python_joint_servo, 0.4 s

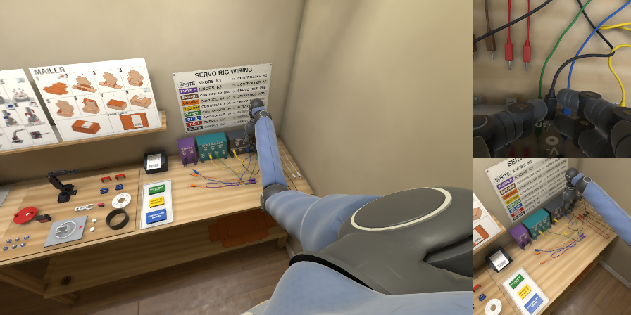R joints 33 16 27 67 -14 -102 -88, 849 -653 108, 1 -1 -100, 34 94 0, 8, tips 0 -17 176, 15 14 178, -15 12 178. Torso joints 926. Base. Head -34 45. Camera 126 -53 944, 59 -39 -71, -55 -83 0
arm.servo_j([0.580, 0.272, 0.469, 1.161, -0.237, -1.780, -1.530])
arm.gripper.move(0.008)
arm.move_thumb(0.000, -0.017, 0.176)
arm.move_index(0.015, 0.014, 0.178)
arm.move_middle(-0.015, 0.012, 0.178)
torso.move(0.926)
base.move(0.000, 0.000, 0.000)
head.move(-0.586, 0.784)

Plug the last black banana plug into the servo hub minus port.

arm.servo_j([0.592, 0.272, 0.474, 1.143, -0.270, -1.783, -1.571])
arm.gripper.move(0.000)
arm.move_thumb(0.000, -0.008, 0.173)
arm.move_index(0.015, 0.009, 0.176)
arm.move_middle(-0.015, 0.006, 0.175)
head.move(-0.584, 0.784)
